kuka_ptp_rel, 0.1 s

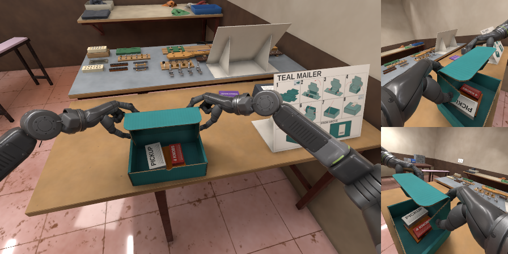R joints 53 45 -44 96 90 -44 4, 551 -113 961, 3 62 -78, 81 44 38, 52, tips 15 13 124, 24 81 125, 7 80 125, -10 40 66, -21 39 60. L joints 58 45 -52 96 90 -39 7, 552 91 960, 2 -62 -78, -81 44 -38, 52, tips 15 -14 124, 24 -81 125, 6 -80 125, -10 -41 66, -21 -39 59. Torso joints 263. Base. Head -10 40. Camera 109 -14 1357, 71 -13 -69, -17 -99 1

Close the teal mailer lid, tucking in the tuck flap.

R: PTP_REL {A1 -0.04, A2 0.00, A3 -0.03, A4 0.10, A5 -0.10, A6 0.06, A7 0.11}
R: GRIP(50.6)
L: PTP_REL {A1 -0.18, A2 0.08, A3 0.03, A4 0.19, A5 -0.11, A6 0.25, A7 -0.13}
L: GRIP(51.0)
L: SET_index({index_x 0.0, index_y 1.2, index_z 0.0})
